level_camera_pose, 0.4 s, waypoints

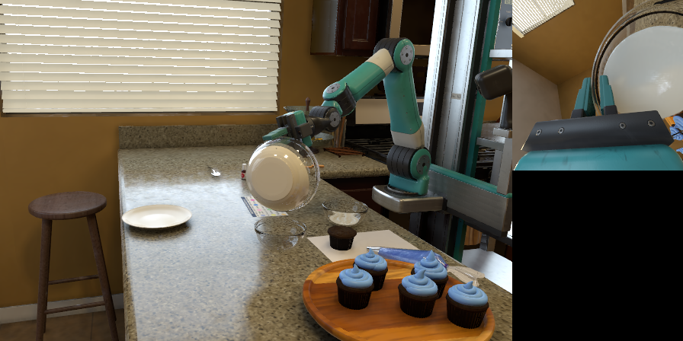R 45 197 1096, -76 23 -61, 32 95 -4, 11. Camera 473, 1 24 97, 100 -3 0
R511549524424523439532595496011

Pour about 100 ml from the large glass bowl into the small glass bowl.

R511549524425523439532594496000
